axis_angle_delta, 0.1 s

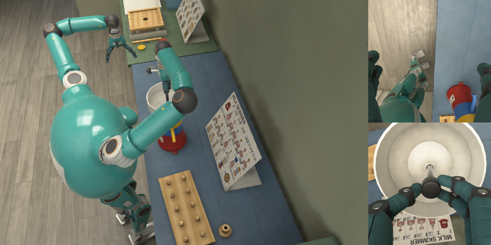R 366 -14 405, -2 2 -100, 53 85 1, 19, tips 0 -18 145, 12 19 147, -12 17 146. L 333 425 321, 0 0 -100, 90 -43 0, 126, tips 0 78 143, 12 -78 145, -12 -78 145. Base. Camera -130 -961 1470, 33 54 -78, 83 -56 -4

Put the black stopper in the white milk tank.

right position: 0.0 -0.1 -0.5; gripper: 0.4; thumb: 0.0 0.9 -0.3; index: 0.0 -0.7 -0.2; middle: 0.0 -0.6 -0.2
left position: 0.0 0.0 0.0; gripper: 12.6; thumb: 0.0 0.0 0.1; index: 0.0 0.1 0.0; middle: 0.0 0.1 0.0
base: 0.0 0.0 0.0
